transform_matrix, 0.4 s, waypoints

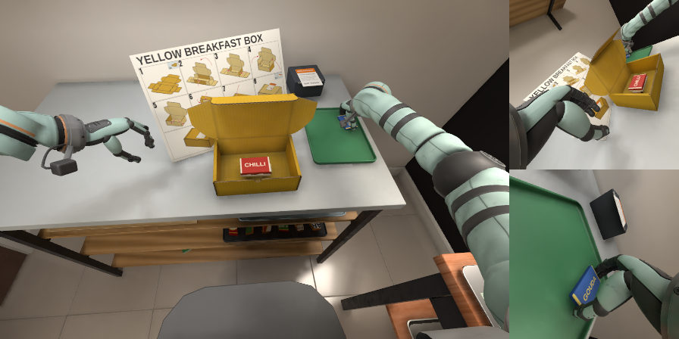R 678 -380 876, 6 -33 -94, 99 16 1, 66, tips 12 2 104, 17 80 104, 3 80 105. L 437 218 1038, 7 -28 -96, -81 55 -22, 28, tips 13 -19 105, 18 -60 105, 3 -60 105. Base. Camera 112 -4 1402, 58 -4 -81, -7 -100 1
right matrix: -0.143 0.988 0.061 0.678 0.930 0.155 -0.332 -0.380 -0.338 0.010 -0.941 0.876; gripper: 0.066; thumb: 0.012 0.002 0.104; index: 0.017 0.080 0.104; middle: 0.003 0.080 0.105
left matrix: -0.588 -0.806 0.065 0.437 -0.786 0.550 -0.280 0.218 0.190 -0.216 -0.958 1.038; gripper: 0.028; thumb: 0.013 -0.019 0.105; index: 0.018 -0.060 0.105; middle: 0.003 -0.060 0.105
base: 0.000 0.000 0.000

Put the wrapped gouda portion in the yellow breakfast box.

right matrix: -0.146 0.988 0.053 0.678 0.930 0.155 -0.334 -0.380 -0.338 0.000 -0.941 0.878; gripper: 0.051; thumb: 0.013 0.018 0.104; index: 0.017 0.067 0.105; middle: 0.003 0.073 0.105
left matrix: -0.588 -0.807 0.065 0.438 -0.787 0.551 -0.280 0.217 0.190 -0.215 -0.958 1.038; gripper: 0.027; thumb: 0.012 -0.020 0.104; middle: 0.003 -0.060 0.106
